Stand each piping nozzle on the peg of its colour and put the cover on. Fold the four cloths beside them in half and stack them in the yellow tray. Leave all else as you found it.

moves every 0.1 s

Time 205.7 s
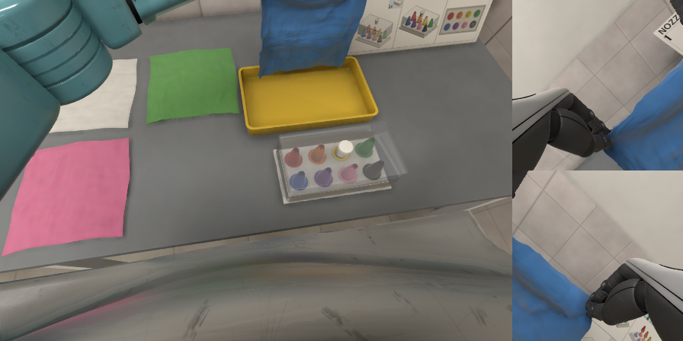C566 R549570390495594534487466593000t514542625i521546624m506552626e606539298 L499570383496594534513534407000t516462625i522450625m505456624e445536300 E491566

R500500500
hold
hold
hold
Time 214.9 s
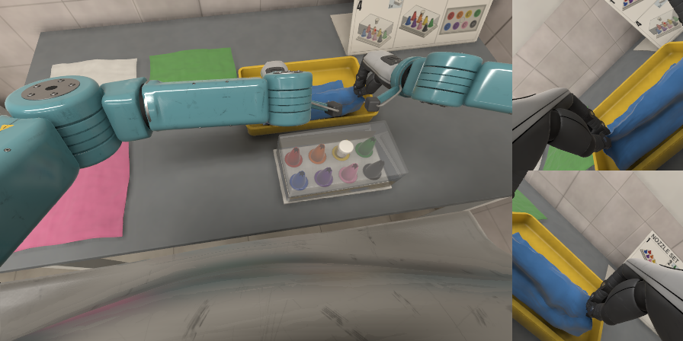C566 R555608351497598519486481597000t514542625i521546624m506552626e619546279 L505608344497598520514520403000t516462625i522450626m505456624e438561294 E491566

R498505511498500500500 L499505511498500499500
R498507514497500500500 L498506513497500499500
R498506515497500500500 L497507515
R498506515498500500500 L498507515498500500500
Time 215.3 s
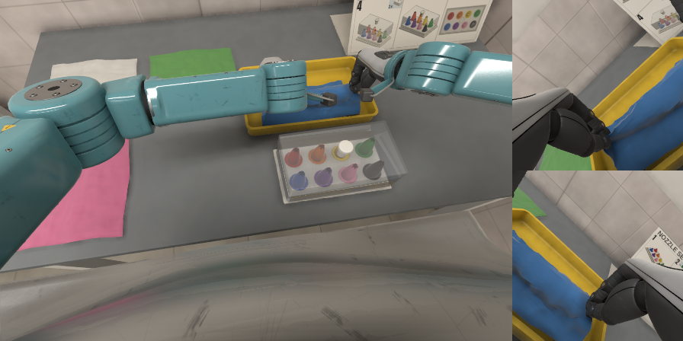C566 R554610355497599516486484598000t514542624i521546624m506552626e616548283 L504610348498599516514517402000t516462625i522450626m505456624e439561294 E491566

R498508514498500500500 L498507514497500499500
R499509513498500499500 L498508513
R499510512498500499500 L498510513498500500500
R498511512498500500500 L499511512498500500500
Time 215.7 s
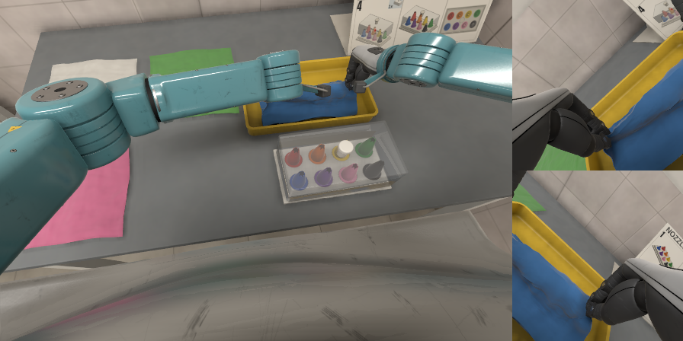C566 R553614362498599512486488598000t514542624i521546624m506552626e613550287 L503615355498599512514513402000t516461625i522450626m505456624e441561294 E491566

R498512511 L499511511498500499500
R498512511498500500500 L498512510498500499500
R499512510498500499500 L498513510498500500500
R499512509498500499500 L499513509498500500500
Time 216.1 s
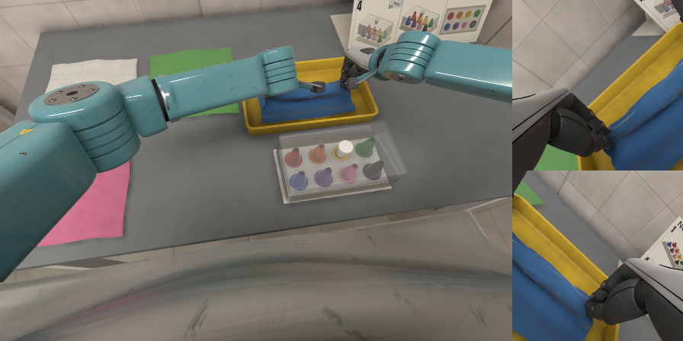C566 R552620366498600509486491599000t514542624i521546624m506552626e609552291 L502620359499600509515509401000t516461625i522450626m505456624e444562293 E491566

R500513507497500500500 L499512507498500499500
R500512505497500500500 L499511505498500499500
R499508504 L499508504498500500500
R500506503499500499500 L500506503
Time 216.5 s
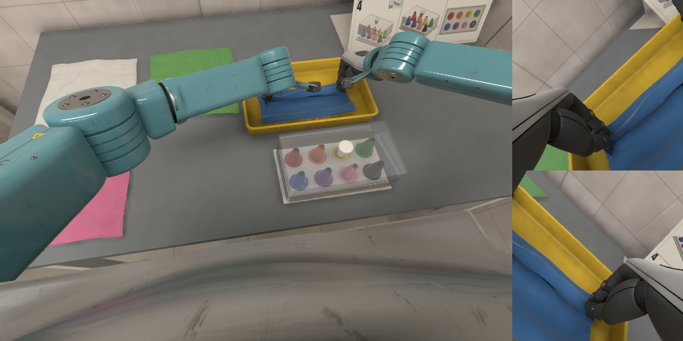C566 R552624369499600506486494599000t514542624i521546624m506552626e606554293 L502624362499600506515506401000t516461625i522450626m505456624e447563292 E491566

R500503501
hold
hold
hold
hold
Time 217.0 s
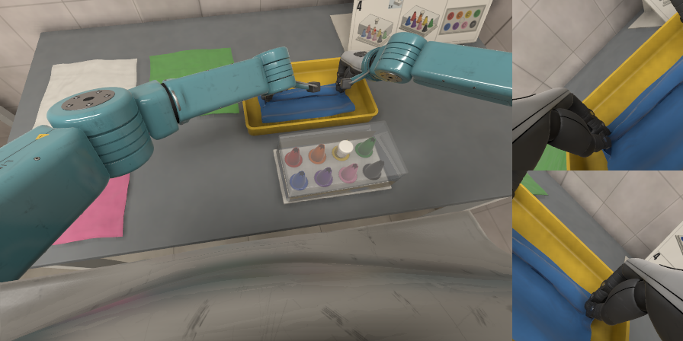C566 R552625369499600505486495599000t514542624i521546624m506552626e606555294 L502625362499600506514506401000t516461625i522450626m505456624e448563292 E491566

L500500500499500500500
R501500500
hold
hold
hold
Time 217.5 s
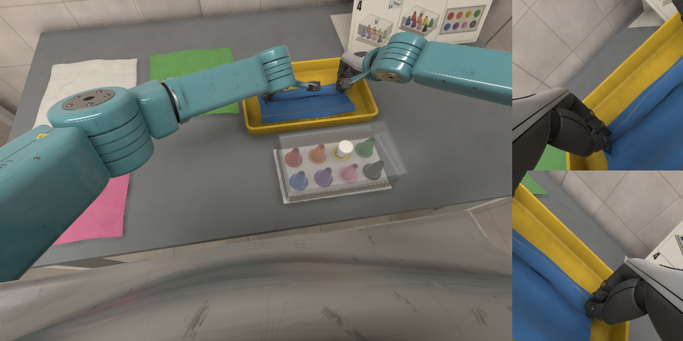C566 R552625369499600505486495599000t514542624i521546624m506552626e606555294 L502625362499600505515505401000t516461625i522450626m505456624e448563292 E491566

R499501503t505529486i498484492m499490494 L499502503t503470486i497520490m500506496
R498502505499501500500t503511494i499499498m499501497 L499503505t501487494i499503498m499493499
R498502504t502489499i500516501m499514499 L499502504t499507499i499487500m499484501
R500501502500500500500t502481500i501521501m500514499 Lt498515500i500481500m497474503
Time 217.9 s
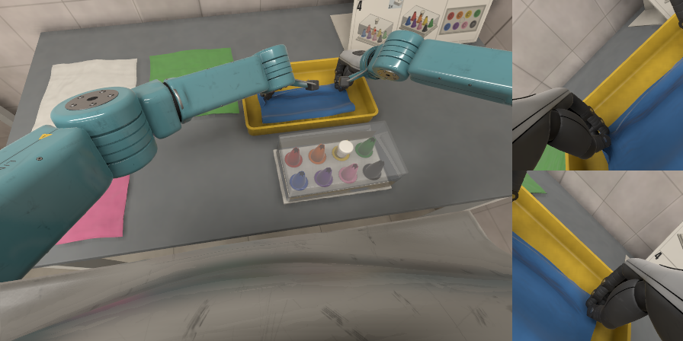C566 R552626370499600504487496599002t514540623i521554625m504559625e605555295 L502626363499600505515505401002t516462623i521444626m505446624e449563292 E491566

R500500500t502479501i500518501m500517500 Lt498519500i499481498m498478501
Rt500488501i500511500m500509500 Lt499512500i500488499
Rm500504501 Li500496500m500497499
Ri500502500 Li500501501m500501500
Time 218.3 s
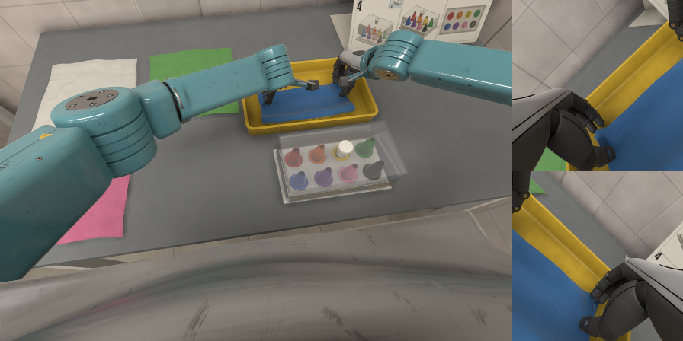C566 R552626371499600505486495599032t515523624i521569625m504571625e605555295 L502626363499600505514505401033t515477624i521429625m504429625e449563292 E491566

Lt500500501
hold
hold
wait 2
R500497502t500497500i500503500m500503500 L500497501t500503500i500497500m500497500
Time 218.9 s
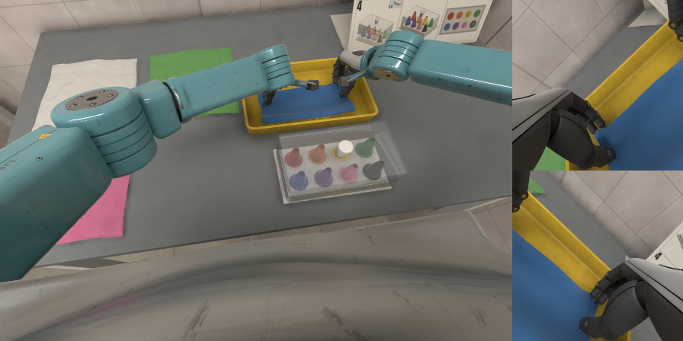C566 R552626371499600505486495599032t515523624i521570626m504570626e605555295 L502626363499600505514505401031t515477625i521430625m504430625e449563292 E491566

R499493503 L500493503500501500500
R498489504 L499489504i500497500
R497486503 L498486503e494491505
R496485502 L496485502
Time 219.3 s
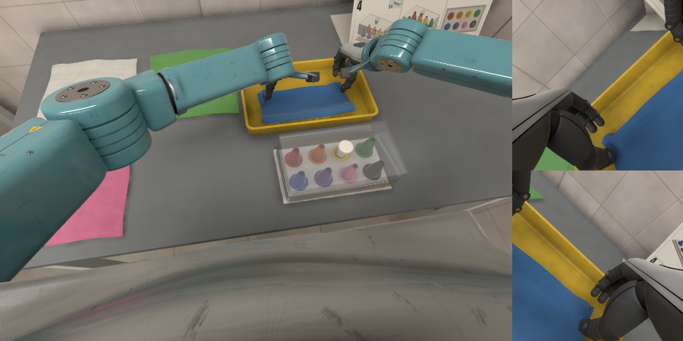C566 R551621372499600505486495599037t515521624i521573626m504573626e605553295 L501621365499600505514505401037t514480625i521427626m504427625e448560293 E491566

R496485500499500500500 L495486500499500499500
R495486500e500491504 L495487500
R496488500499500500500 L496488500499500500500
R497492500 L497491500
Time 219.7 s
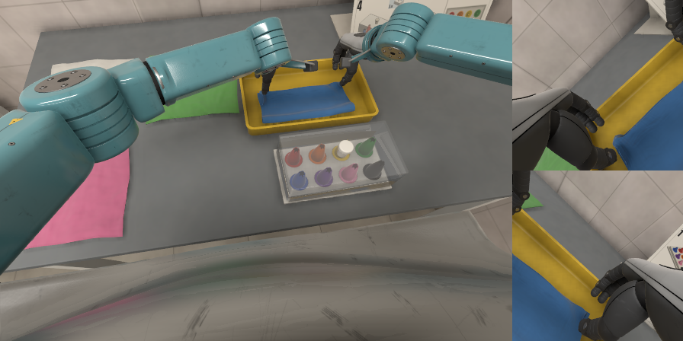C566 R549615372499600503486497599037t515521624i521573626m504573626e605550297 L499615365500600504514504401037t514480625i521427626m504427625e444558295 E491566

R498494500 L498494499
hold
L499499500
R500500500
hold
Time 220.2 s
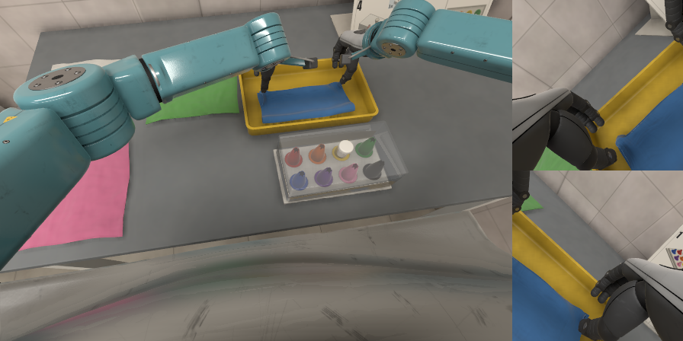C566 R549614372499600503486497599037t515521624i521573626m504573626e605550297 L499614364500600504514504401037t514480625i521427626m504427625e443557295 E491566

R498500499t500503500i500497500m500497500 L499500500t501495500i500503500m500502500
R491499498t501505499m500498499 L491500499t501494499m500501500
R481499497499500499500t501515497i500491498m500495498 L481499497499500500500t502485497i500509498m500504499
R470498495t500501500i500499500m500499500 L470498495t500498500i500503500m500503500
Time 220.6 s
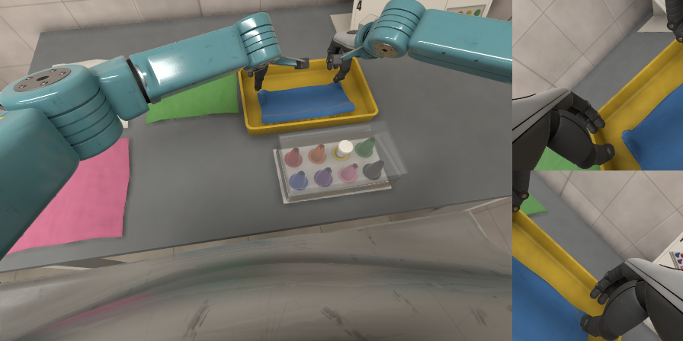C566 R545614371500600503486497599028t515526623i521569625m504570625e603550298 L495614364500600503514503401028t516473624i521431625m504429625e438558296 E491566

R462497494499500500500t501508498i500493498m500496499 L463497494499500500500t500492499i500505499m500503500e461499499
R459497493499499500500t500495502i500502501m500500501 L460497494498499500500t499505501i500498501m500500501e460498497
R459497493t500503500i500497500m500499500 L461497493m500501500e461498495
R460497493499500499500t501511497i500493498m500497499 L461498493498500500500e462498493
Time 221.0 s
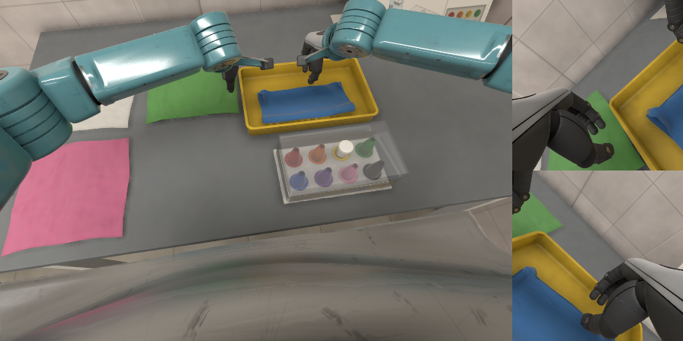C566 R528612368500600501485499599024t516528624i521566625m504569625e594553304 L479613361500600502514502401025t515472624i521433625m504431625e422558294 E491566

R460497493498500499500t500497500i500502500m500500501 L460497494
R459498493t499494501m500501501 L460498494
R459499493e470503512 L460500493499500500500
R460500493e469502511 L460501493
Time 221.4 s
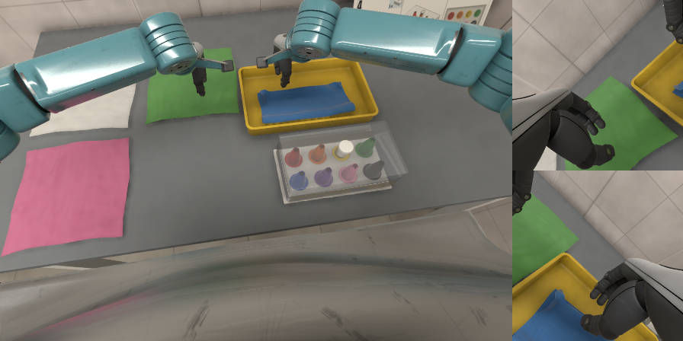C566 R509612365501600500485500599027t515526624i521568625m504569625e581555310 L460612358500600500514500401027t515474624i521432625m504432625e406557289 E491566

R460501494e468503509 L460501493
R459502493e466505508 L460501493
R459502493e465505506 L460501494
R460501493e465504504 L460502494
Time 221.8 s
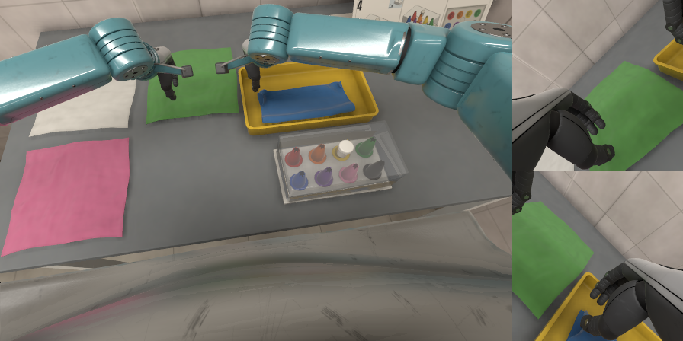C566 R491612362501600500485501599028t515526624i521568625m504569625e566556313 L442612355500600500514500401027t515474624i521432625m504432625e393556282 E491566

R461503493e465503502 L461503494
R465511494 L465511494
R470520495 L472520495
R482527497 L483527497
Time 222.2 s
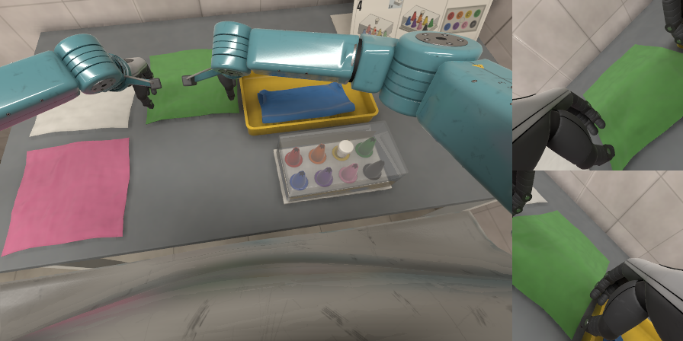C566 R477618359501600499485501599028t515526624i521568625m504569625e552559313 L429618352500600500514500401027t515474624i521432625m504432625e385556274 E491566

R494528499 L494529499
R500524500 L500524500
R500517500 L501517500
R500509500 L500508500
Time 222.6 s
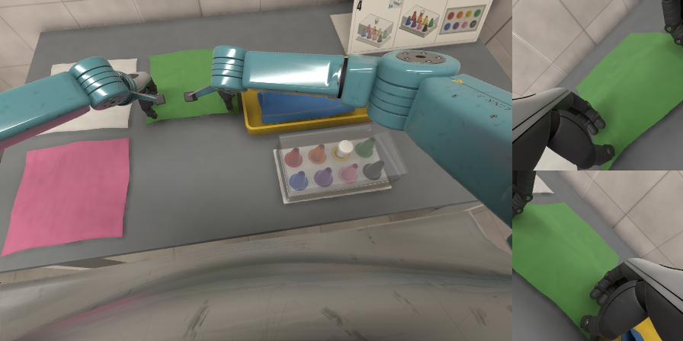C566 R477627359501600500485501599028t515526624i521568625m504569625e548564311 L428627352500600500514500401027t515474624i521432625m504432625e386560273 E491566

L500503500
hold
hold
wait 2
R500501500 L500501500
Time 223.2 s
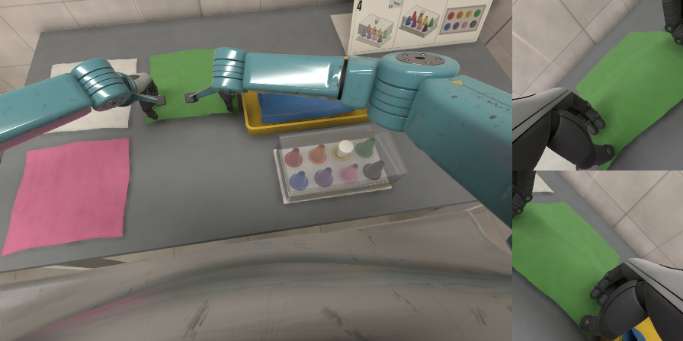C566 R477628359501600500485500599028t515526624i521568625m504569625e548565311 L428628352500600500514500401027t515474624i521432625m504432625e386561273 E491566

R500502500 L500502500
R500503500 L500503500
R500504500 L500504500
R500504500 L500504500
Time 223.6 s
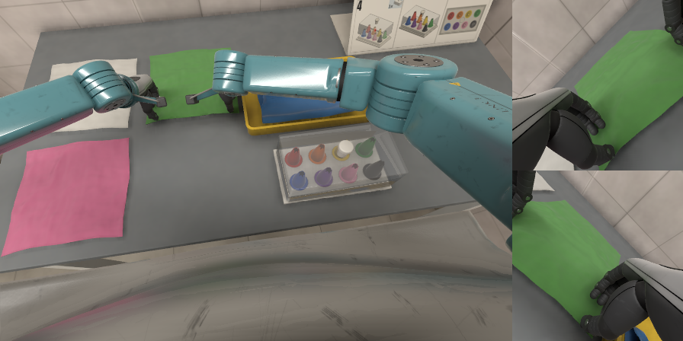C566 R477629359501600500485500599028t515526624i521568625m504569625e548565310 L428629352500600500514500401027t515474624i521432625m504432625e386561273 E491566

R500503500 L500503500
R500503500 L500503500
R500503500 L500503500
R500504500 L500504500
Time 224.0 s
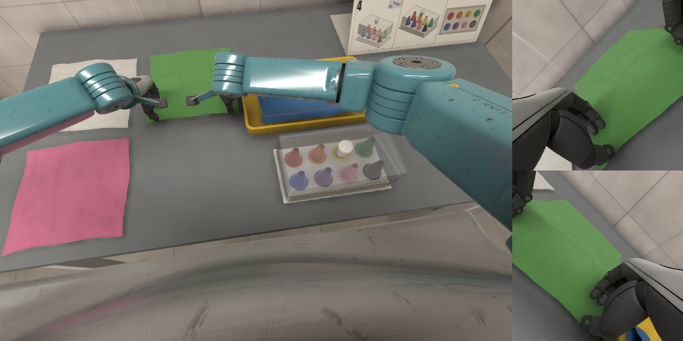C566 R477630360501600500485500599028t515525624i521568625m504568625e548566310 L428630353500600500514500401027t515474624i521432625m504432625e387562273 E491566

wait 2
Li500499500m500499501
Rt501500501i500500501 Lt501500500
hold
Ri500501501
Lm500498501
Rt501504500i500497500m500497500 Lt501498500i500501500m500502500
Rt500506500i500494500m500495500 Lt500496500i500504500m500504500
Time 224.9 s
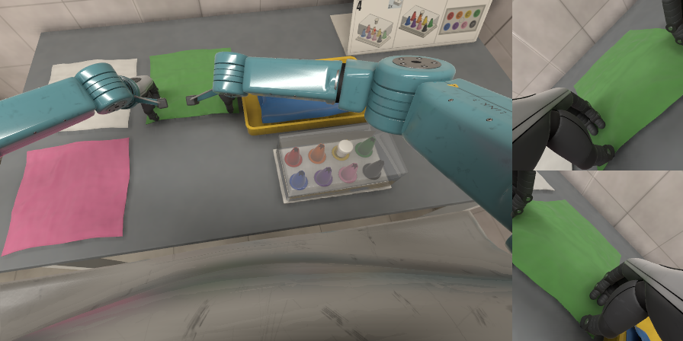C566 R477630360501600500485500599027t515526625i521567626m504567625e548566310 L428630353500600500514500401027t515475624i521432625m504433625e387562274 E491566

Rt500507500m500495500 Lm500505500
R500504499t500503499i500492499m500495500 L500504499t500495500i500504500
R500504499i500497499m500495500 Lt500494500i500505500m500505500
Rm500495500 Lt501496500i500505500m500505500
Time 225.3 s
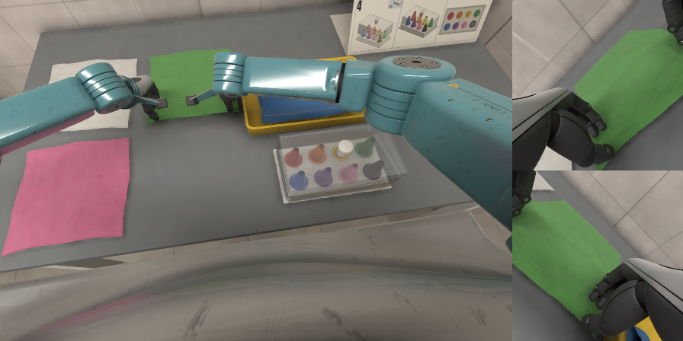C566 R477630360500600500485500599020t514527625i521564626m504561625e548566310 L428630353500600500514500401021t514473625i521437625m504437625e387562274 E491566

Rm500495500 Lt501499500i500505500m500505500
Rm500495500 L499504499t501499499i500505500m500506500
Rt501501500m500494500 L499504499i500505500m500501499
Rt501506499i500496499m500497499 Li500505500m500500499
